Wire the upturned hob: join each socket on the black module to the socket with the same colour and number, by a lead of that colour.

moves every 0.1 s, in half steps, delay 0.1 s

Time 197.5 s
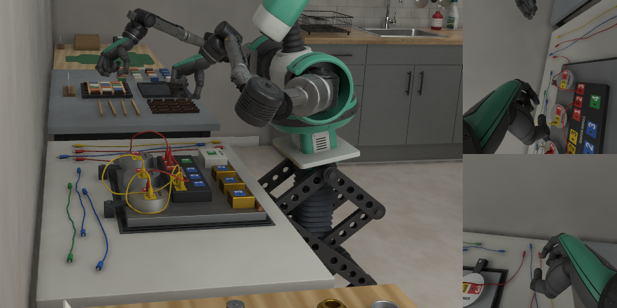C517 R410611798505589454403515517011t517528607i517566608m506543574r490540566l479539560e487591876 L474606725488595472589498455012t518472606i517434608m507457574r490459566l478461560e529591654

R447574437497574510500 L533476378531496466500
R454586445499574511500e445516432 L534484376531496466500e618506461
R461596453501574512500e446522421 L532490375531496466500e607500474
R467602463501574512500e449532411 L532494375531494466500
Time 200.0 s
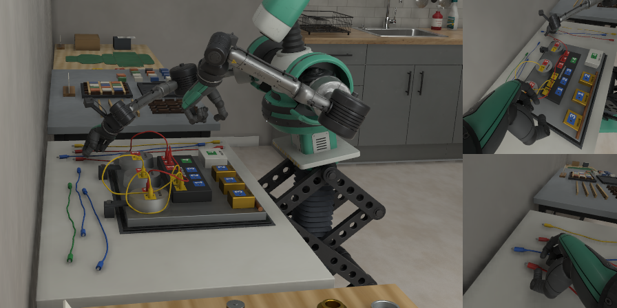C517 R392667781449585488478500598011t517528607i517566608m506543574r490540566l479539560e468612831 L495606660538589523586474456012t518472606i517434608m507457574r490459566l478461560e571592644

R495506497
R494506499
R496506500
R496506500500502500500
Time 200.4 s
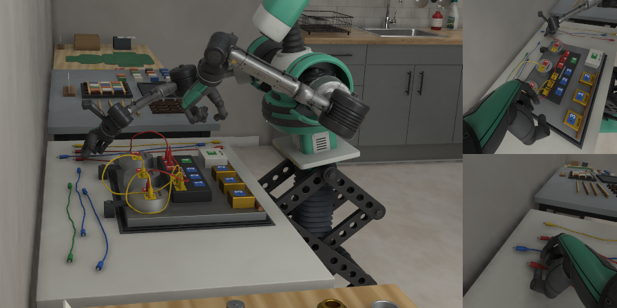C517 R391668781448585489479500598011t517528607i517566608m506543574r490540566l479539560e468612830 L495606660538590523586474456012t518472606i517434608m507457574r490459566l478461560e571592644

R498508499
R500510500
R502512501
R502510501
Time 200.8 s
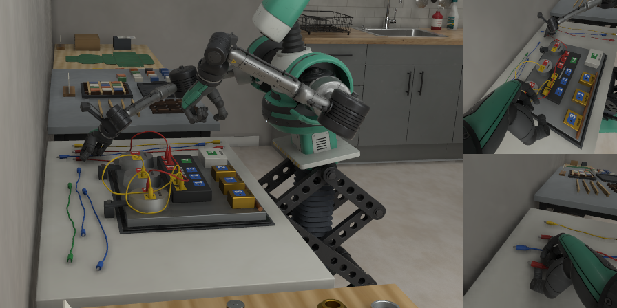C517 R390670781448585489480500598011t517528607i517566608m506543574r490540566l479539560e468613828 L495606660538589523586474456012t518472606i517434608m507457574r490459566l478461560e571592644

R500510500
R500510500
R500510500
R500500500
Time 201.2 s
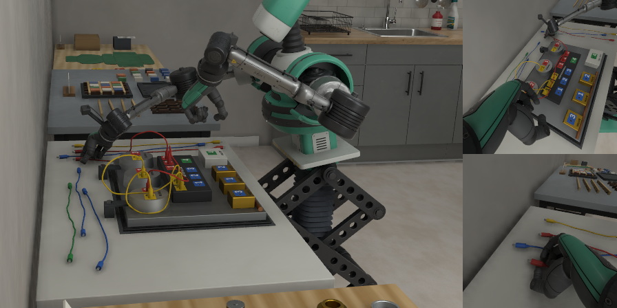C517 R390672781448585489480500598011t518529606i517566607m506543574r490540566l479539560e468614828 L495606660538590523586474456012t518472606i517434608m507457574r490459566l478461560e571592644

hold
hold
hold
hold
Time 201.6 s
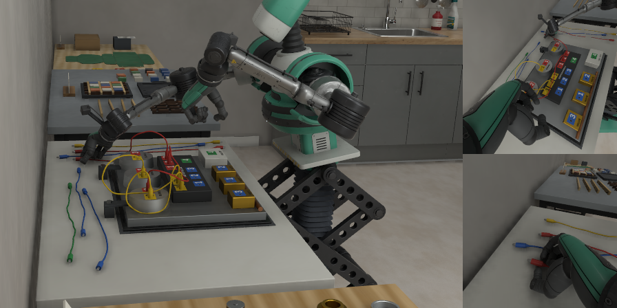C517 R390672781448585489480500598011t517528607i517565608m506543574r490540566l479539560e468614828 L495606660538590523586474456012t518472606i517434608m507457574r490459566l478461560e571592644

Ri500499501
hold
Rt500499500
R500502500t500503500i500496500
Rt500505500i501495500
Ri501495500
Ri501495500
Rt500502500i500495500
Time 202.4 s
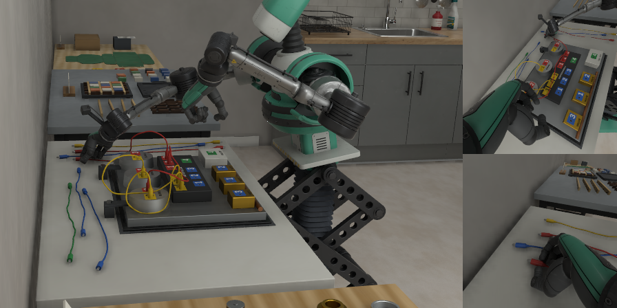C517 R390672781448585489480500598004t518533607i519560608m506543574r490540566l479539560e468614828 L495606660538590523586474456012t518472606i517434608m507457574r490459566l478461560e571592644

Ri500495500
Rt500502500i500499500
Rt500500499i500498499
Rt500504497i501495497m500500497r500500497l500501498
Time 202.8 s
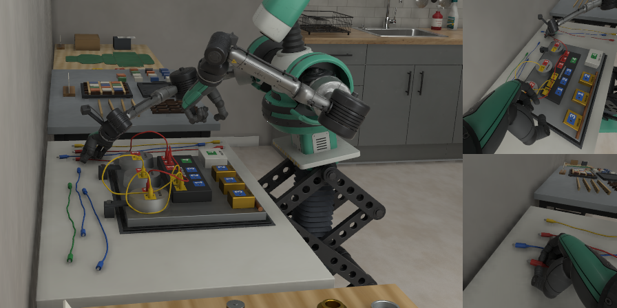C517 R390672781448585489480500598002t518534607i518557608m506543574r490540566l479539560e468614828 L495606660538590523586474456012t518472606i517434608m507457574r490459566l478461560e571592644

Rt500507496i501492496l501500497
Ri501493496m500500497r500500497
Rt500506498i501495498m500500497r500500497l501501497
Rm500500497r500500497l501500497
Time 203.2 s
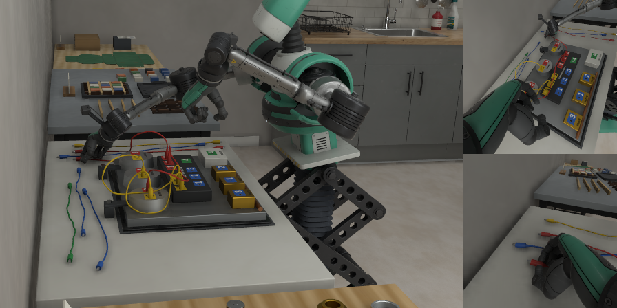C517 R390672781448585489480500598000t518534606i519556607m507544570r490540563l479539557e468614828 L495606660538589523586474456012t518472606i517434608m507457574r490459566l478461560e571592644

Rm500500497r500500497
Rm500500497r500500497l500500498
R500496500t500503499i500496499m500500497l500500498
R500480500500498500500m500500497r500501498l500501498
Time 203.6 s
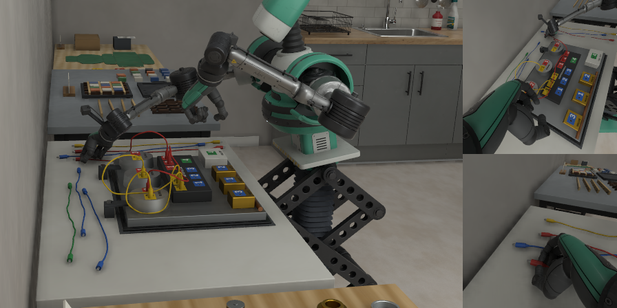C517 R391672781448585489480500598000t517534606i519556608m507544567r490540559l479540553e468614828 L495606660538589523586474456012t518472606i517434608m507457574r490459566l478461560e571592644

R503458499503490495500m500501498l500501499
R508432497507472481500t501503498
R513416491514454469500r499501499l500501500
R520416488521440459500e493440528
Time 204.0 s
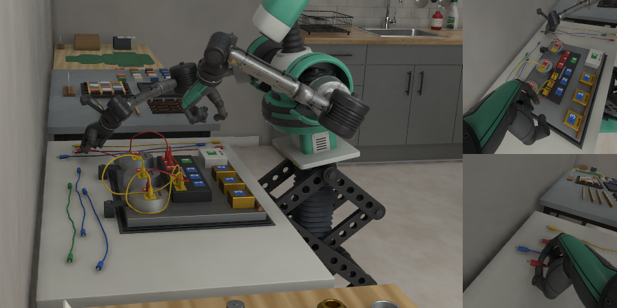C517 R392660780462591485461499592001t518534606i518556608m507544565r490541558l479541552e467608834 L495606660538589523586474456012t518472606i517434608m507457574r490459566l478461560e571592644

R527426482529432456500r499502499
R535434475535428457500i501496497
R543442468541428463500
R549450465548428468500
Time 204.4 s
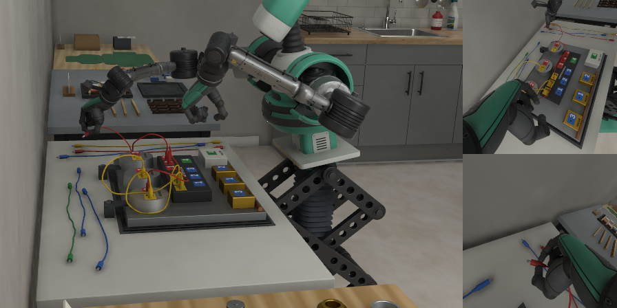C517 R401646775497600499421498561001t518534606i519556608m507545565r490543557l478541552e466597834 L495606660538589523586474456012t518472606i517434608m507457574r490459566l478461560e571592644

R556460461551428474500t500503499e497458474
R562470457552428482500e497460471
R564476458555430490500e498466472
R566486455556430495500e500472469
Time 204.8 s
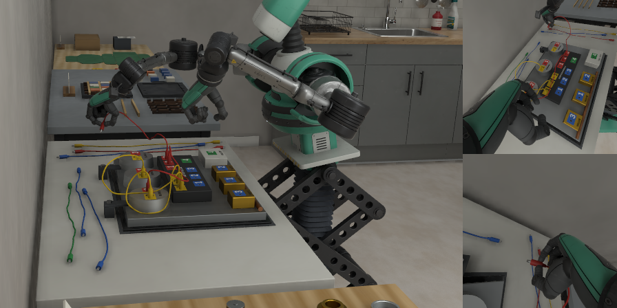C517 R414639768501593538401496511001t518534606i519556608m507545565r490543557l478541552e465589829 L495606660539589523586474456012t518472606i517434608m507457574r490459566l478461560e571593644

R566490455556430504500
R567496456554430512500
R569502457549436514500
R567510460537450515500
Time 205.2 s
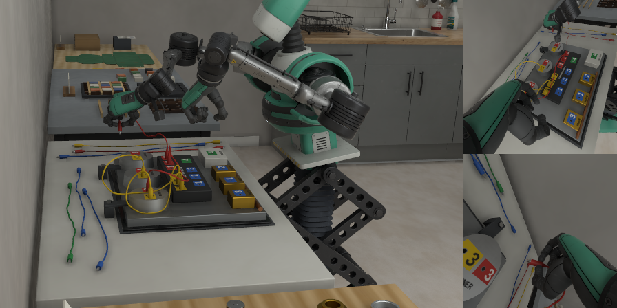C517 R427637760469570564409496460001t518534606i519556608m507545565r490543557l478541552e466584823 L495606660538589523586474456012t518472606i517434608m507457574r490459566l478461560e571592644

R557516466523466512500e503490468
R540522478511484505500
R522520489
R508512497
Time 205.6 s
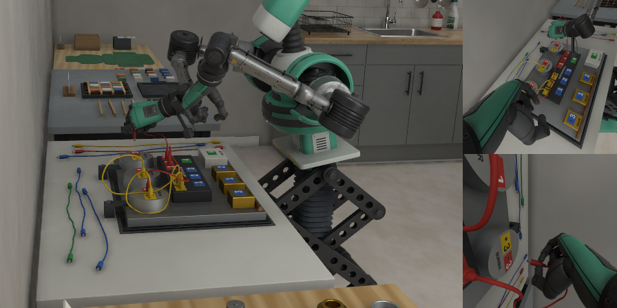C517 R435640755455561565416496445001t518534606i519556608m507545565r490543557l478541552e466584817 L495606660538589523586474456012t518472606i517434608m507457574r490459566l478461560e571592644

hold
hold
hold
hold
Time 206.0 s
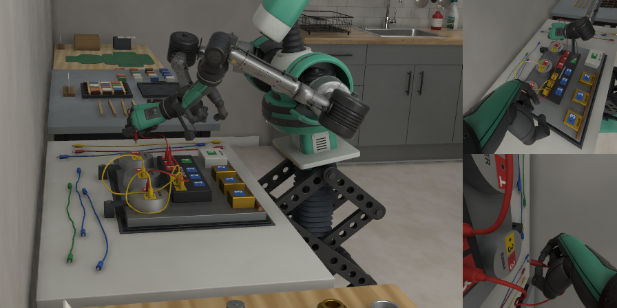C517 R435641755455561565416496446001t518534606i519556608m507545565r490543557l478541552e466584817 L495606660538590523586474456012t518472606i517434608m507457574r490459566l478461560e571592644

hold
hold
hold
R502518501505500507500
R501538503508500515500
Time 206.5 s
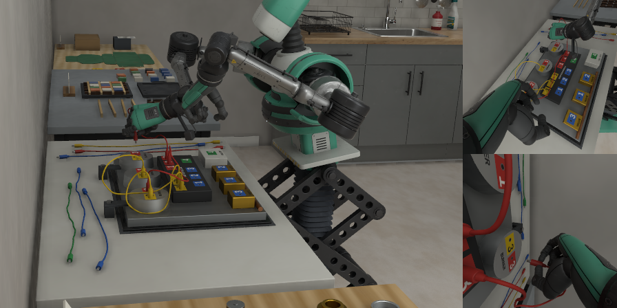C517 R435642755454560566416496446001t518534606i519556608m507545565r490543557l478541552e466585816 L495606660538590523586474456012t518472606i517434608m507457574r490459566l478461560e571592644

R501540503509500513500
R502528501506500510500
R502518501
R502514501
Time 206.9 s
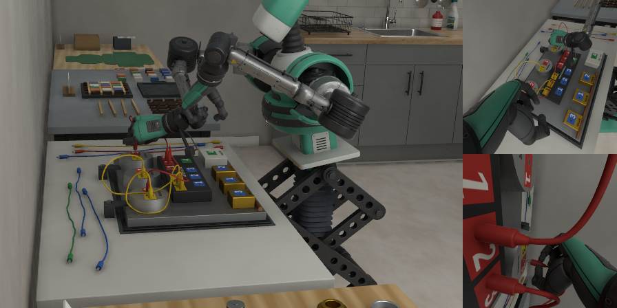C517 R436648755450553568417492445001t518534606i519556608m507545565r490543557l478541552e466589812 L495606660538589523586474456012t518472606i517434608m507457574r490459566l478461560e571592644

R502510501
R500508500
hold
Rt501504498i501495498m500500499l500500499
